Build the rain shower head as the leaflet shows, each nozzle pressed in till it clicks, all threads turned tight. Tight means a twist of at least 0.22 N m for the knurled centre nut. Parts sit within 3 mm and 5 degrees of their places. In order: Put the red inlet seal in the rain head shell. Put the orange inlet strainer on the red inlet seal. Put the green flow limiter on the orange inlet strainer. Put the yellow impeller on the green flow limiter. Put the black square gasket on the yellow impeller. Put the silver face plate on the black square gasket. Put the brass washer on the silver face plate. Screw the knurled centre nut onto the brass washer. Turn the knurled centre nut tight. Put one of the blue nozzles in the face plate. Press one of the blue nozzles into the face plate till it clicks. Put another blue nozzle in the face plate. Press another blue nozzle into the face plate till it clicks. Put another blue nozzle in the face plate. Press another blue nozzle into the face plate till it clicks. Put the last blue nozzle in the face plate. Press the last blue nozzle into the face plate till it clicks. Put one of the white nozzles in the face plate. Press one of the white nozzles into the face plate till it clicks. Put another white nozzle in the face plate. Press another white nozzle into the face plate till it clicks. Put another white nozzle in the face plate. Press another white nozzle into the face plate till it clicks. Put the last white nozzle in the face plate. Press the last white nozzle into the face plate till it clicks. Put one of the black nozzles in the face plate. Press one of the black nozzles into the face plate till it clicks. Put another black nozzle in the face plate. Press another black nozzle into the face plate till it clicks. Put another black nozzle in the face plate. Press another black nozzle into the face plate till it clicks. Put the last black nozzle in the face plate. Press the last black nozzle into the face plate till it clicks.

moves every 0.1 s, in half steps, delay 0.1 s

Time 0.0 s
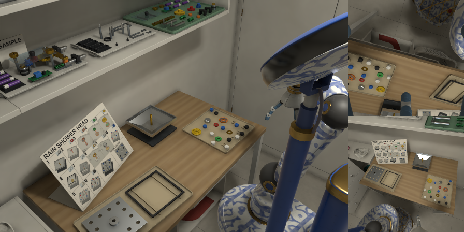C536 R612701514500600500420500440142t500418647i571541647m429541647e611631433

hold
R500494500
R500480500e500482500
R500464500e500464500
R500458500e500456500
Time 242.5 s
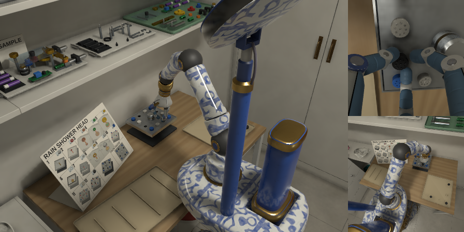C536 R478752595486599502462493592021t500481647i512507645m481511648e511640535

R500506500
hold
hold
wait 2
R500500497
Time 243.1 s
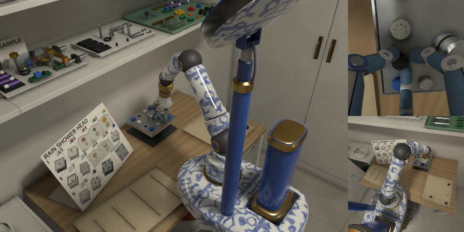C536 R478753595486599502462493592021t500481647i512507645m481511648e511641535

hold
hold
hold
Rt500502499m503497499
R500502500t500500499m501500500
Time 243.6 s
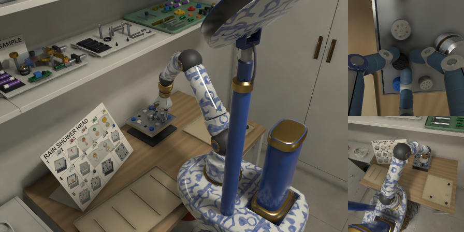C536 R478753595486599502462493592021t500481647i512507645m481511648e511641535

Rt500499500i501501500m499500500
Rt500498500i502501500m498500500
Rt500498500i503502500m497501500
R500498500t500497500i503502500m497501500
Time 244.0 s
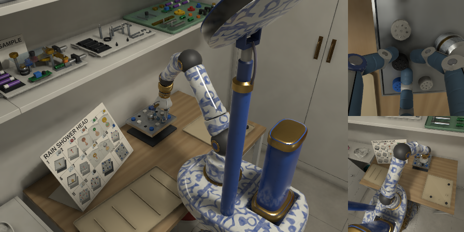C536 R478754595486599502462493592023t500480647i513508645m480513648e511641535

R500490500t500495500i506503501m496502499
R500480500i506503501m499500499
R500478500t500498499
R500480500t500505499i499500501m503497499
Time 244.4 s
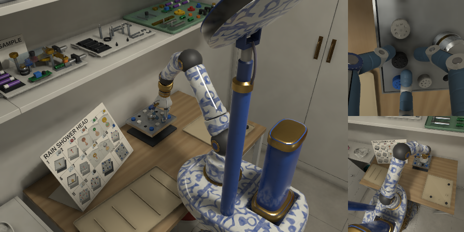C536 R478751595486599502462493592033t500475647i519511645m477514647e511640535

R500488500499500494500t500506500i497499501m505497500
R503496500499500492500t500505500i497498501
R504500501499500492500t500505500i496497500m504498500
R504500501499500492500t500505500i496497500m505497500
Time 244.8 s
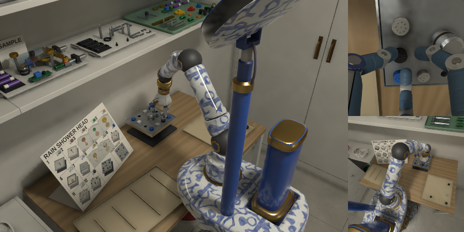C536 R478749595489599501462495592026t500480647i518511647m481511647e510639533

R503502500500500490500t500505500i495497500m505497500
R503502500500500490500t500505500i495498500m505497500
R504502501497500490500t500505500i495497500m505497500
R504502501499500492500t500505500i495497500m505497500
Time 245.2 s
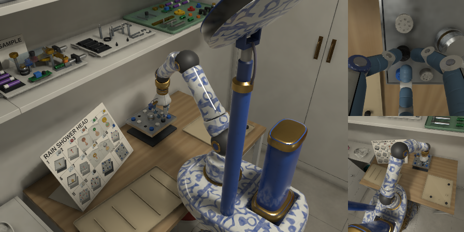C536 R479749595496600501462498592014t500486647i513507647m486508647e508640533

R503500500499500494500t500505500i495497500m505497500
Rt500505500i495497500m505497500
Rt500505500i495497500m505497500
Rt500501499i498499499m502499499
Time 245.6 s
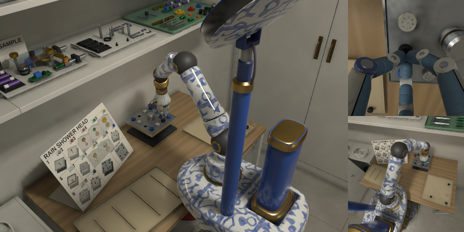C536 R480749595500600500462500593002t500492647i508504647m491505647e506641533

R500502500t500505497i493496496m506496496
R500510500t500506497m507496496
R500518500t500506498
R500524500
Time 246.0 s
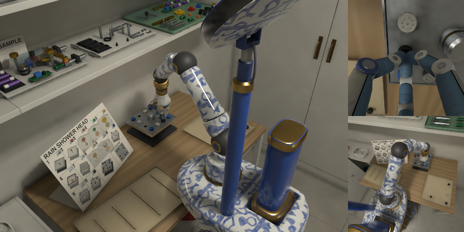C536 R480751595500600500462500593000t500493647i506504647m493504647e506642533

R501524498
R501526498
hold
hold
R500510500
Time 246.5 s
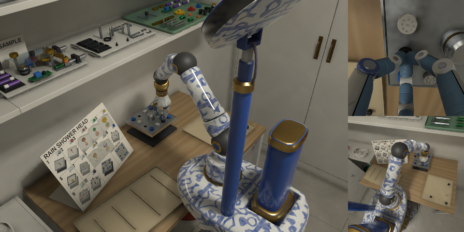C536 R480752595500600500462500593000t500494647i506504647m493504647e506643534

R500494500m505496497
R506482499500502500500t500499499i499499498m501499498
R517474501500504500500t500489500i508504500m492504500
R546476503500512500500t500483500i514507500m487507500
